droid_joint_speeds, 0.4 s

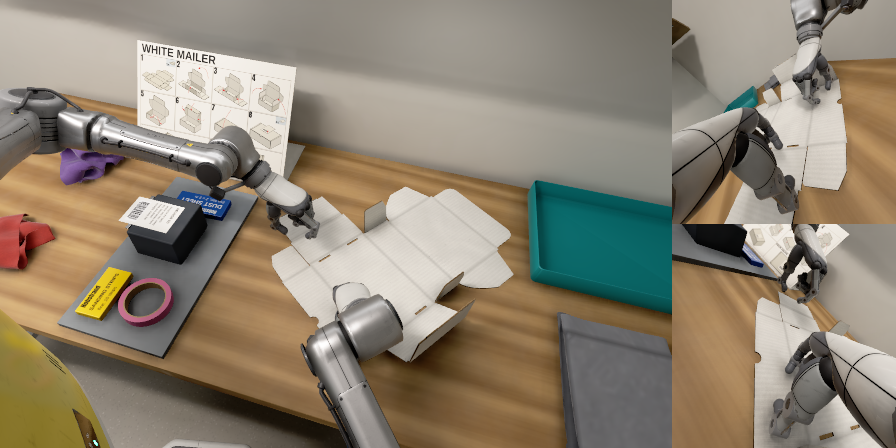R joints 33 30 -60 117 31 -66 21, 513 9 6, 1 0 -100, 55 84 0, 26, tips 15 21 122, 17 80 123, 7 47 80, -11 43 71. L joints 31 66 -51 117 76 -36 -14, 561 223 50, 7 -17 -98, -47 86 -18, 27, tips 15 -21 123, 16 -81 124, 7 -47 80, -11 -44 72. Torso joints 763. Base. Camera 233 -254 754, 45 48 -76, 75 -66 3

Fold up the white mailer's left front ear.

[-0.02, -0.01, -0.01, -0.06, -0.01, 0.05, -0.02, 0.74, 0.000, 0.000, 0.000, 0.000, 0.000, 0.000, 0.000, 0.000, 0.000, 0.000, 0.000, 0.000, -0.08, 0.03, -0.03, 0.04, -0.05, 0.04, -0.08, 0.74, 0.000, 0.000, 0.000, 0.000, 0.000, 0.000, 0.000, 0.000, 0.000, 0.000, 0.000, 0.000, -0.001, 0.000, 0.000, 0.000]
